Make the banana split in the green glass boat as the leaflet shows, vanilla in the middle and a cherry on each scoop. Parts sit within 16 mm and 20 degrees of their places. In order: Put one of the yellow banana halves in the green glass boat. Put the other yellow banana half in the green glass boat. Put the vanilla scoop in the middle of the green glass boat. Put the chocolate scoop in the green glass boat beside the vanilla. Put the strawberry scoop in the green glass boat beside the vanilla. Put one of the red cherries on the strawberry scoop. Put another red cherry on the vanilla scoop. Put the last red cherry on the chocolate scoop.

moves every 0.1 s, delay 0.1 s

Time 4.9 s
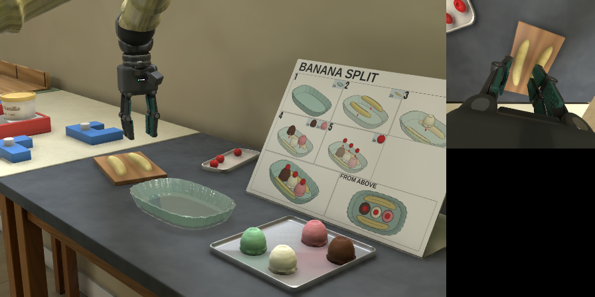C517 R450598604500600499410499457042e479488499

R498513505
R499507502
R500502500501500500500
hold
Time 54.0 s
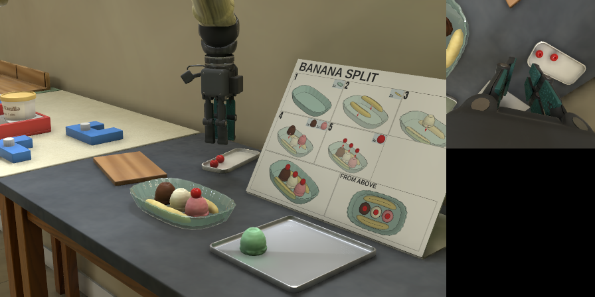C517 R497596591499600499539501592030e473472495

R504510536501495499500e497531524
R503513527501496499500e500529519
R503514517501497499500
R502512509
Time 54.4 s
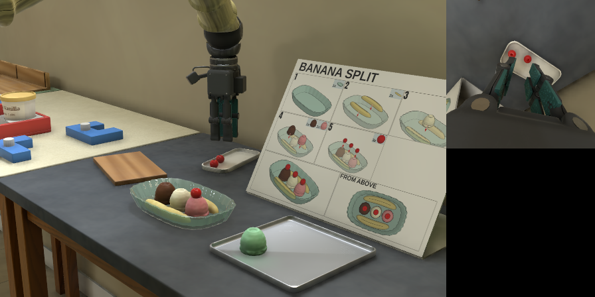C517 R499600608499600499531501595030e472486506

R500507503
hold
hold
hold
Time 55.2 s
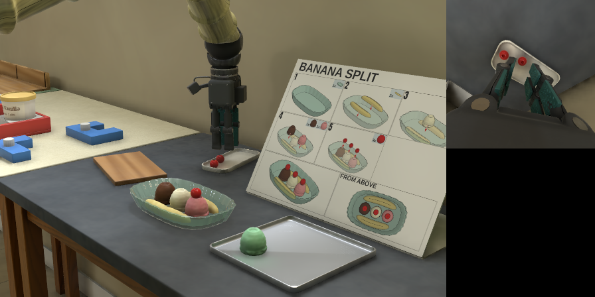C517 R500606610500600500530500595030e471491509

R500514499
R499510499
R499505500
hold
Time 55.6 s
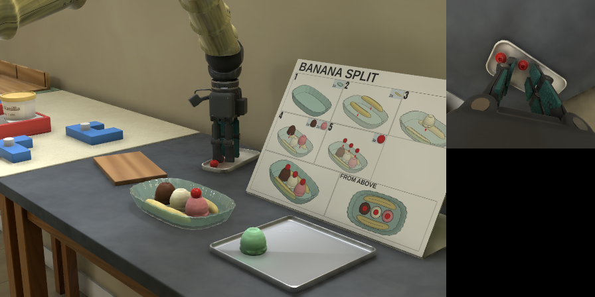C517 R500613610500600500530500595030e472495510

hold
R500500500500500500486
hold
hold
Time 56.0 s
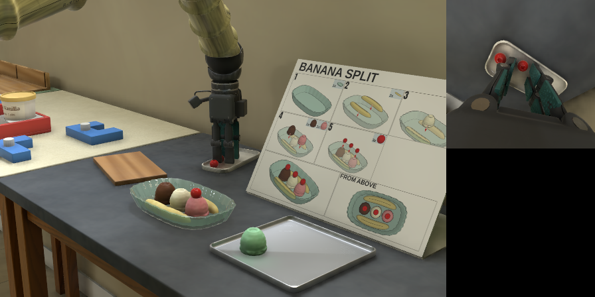C517 R500613610500600500530500595020e472495510

hold
hold
R499500500500500500496
hold
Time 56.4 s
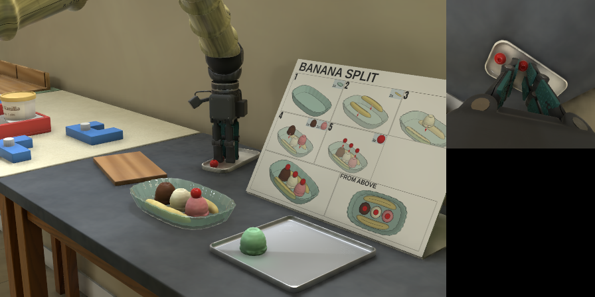C517 R500613610500600500530500595018e472495510

hold
hold
R500490500
R500480499e501489494
R499468496500499500500e501480489
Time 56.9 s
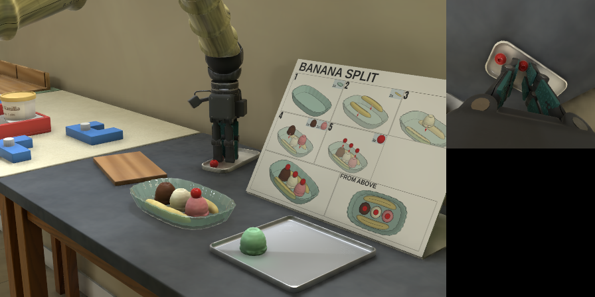C517 R500612610500600500530500595018e471494510

R498463490500497500500e501473485
R495463478500493500500
R491469464499491501500
R489479454499490501500
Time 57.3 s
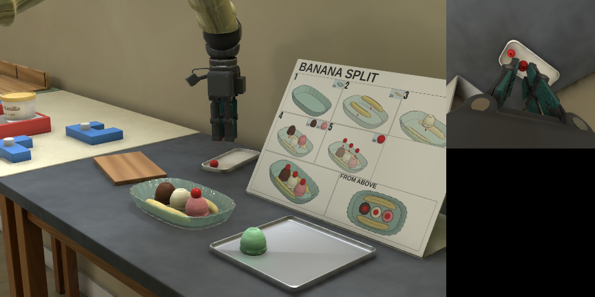C517 R498596603501600501523499597018e473477499

R487489450499490501500e509466462
R487496448499490501500e510471461
R487499448499489501500e509475462
R487500447499489500500e508477463
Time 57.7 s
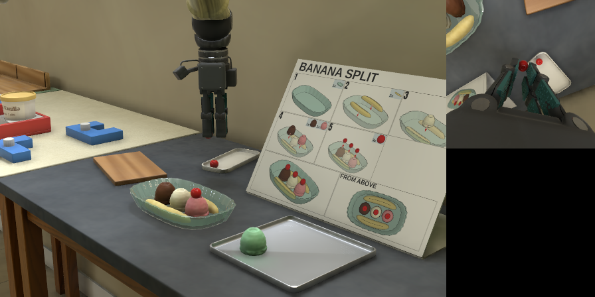C517 R493592585500600501510499599018e475466487

R487500447499490500500
R487500447499490501500
R487501449499490501500
R488502452499490501500e504486467
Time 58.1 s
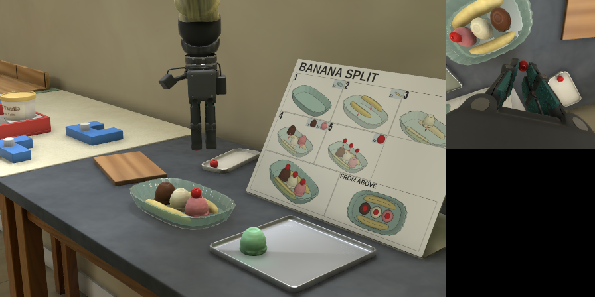C517 R487592562500600501494499600018e477456471

R489504457499491500500e505490470
R491505465499493500500e504493478
R493507472499495501500e502495485
R495508481499497501500e502498492
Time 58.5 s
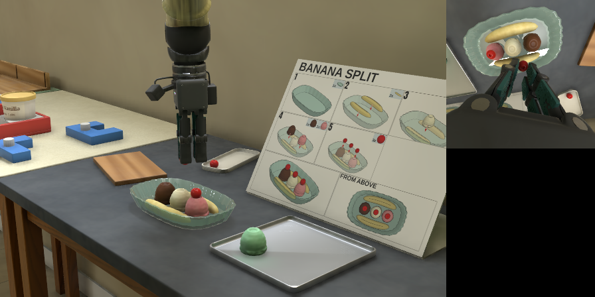C517 R483593543500600500481500598018e479451459

R497508489e501500497
R498505495
R499502498
hold
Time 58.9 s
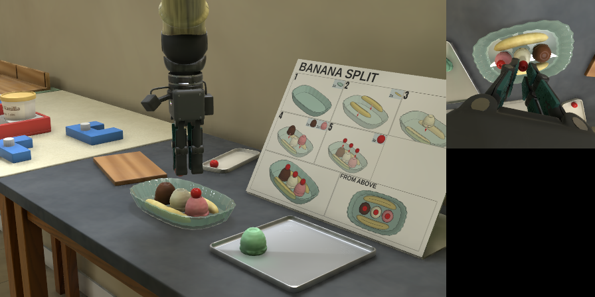C517 R481596537500600500479500598018e479450456

hold
R500506501
R500513501
R500515501
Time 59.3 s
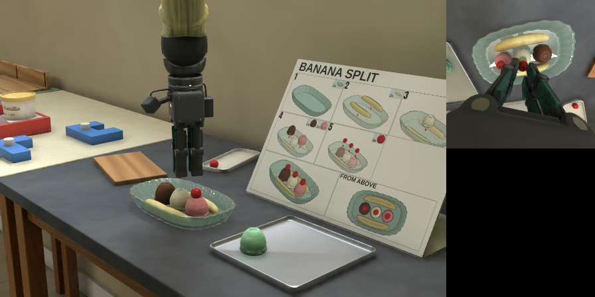C517 R481598537499600500479500598018e479451457

R500514500
R499510500e503505505
R499507500501500499512e503504502
Re501501501
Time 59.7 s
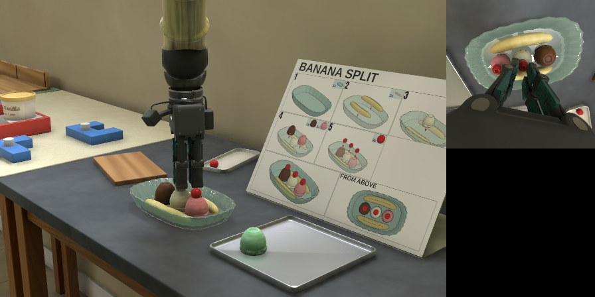C517 R481603538500600500479500598018e480453461

hold
hold
R500500500
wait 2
R500491501
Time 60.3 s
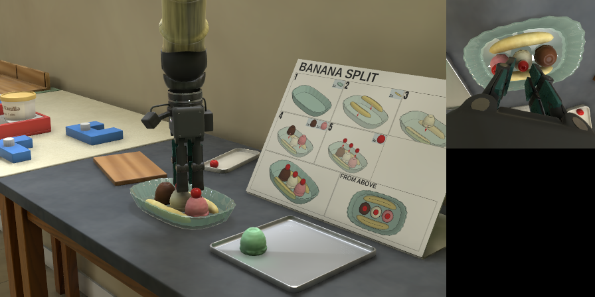C517 R481604538500600500479500598030e480454461

R501483505500499500500
R503481517500498500500
R506484530500497500500
R509490542499493500500
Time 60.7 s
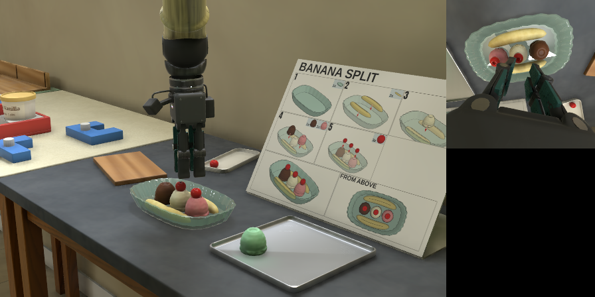C517 R483597544500600500476500597030e480453461

R510495548500490500500e509522521
R510498550500489500500e510527524
R511499550500489500500
R510500551501488500500
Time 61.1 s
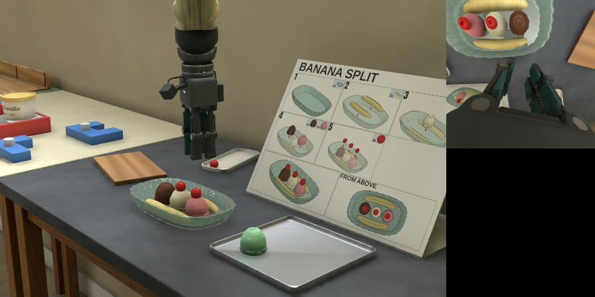C517 R487595563500600499463501593030e483461469

R509501551501488500500
R510502550501489500500e501529530
R510503549501489500500e500531530
R510505545501490499500e498530529
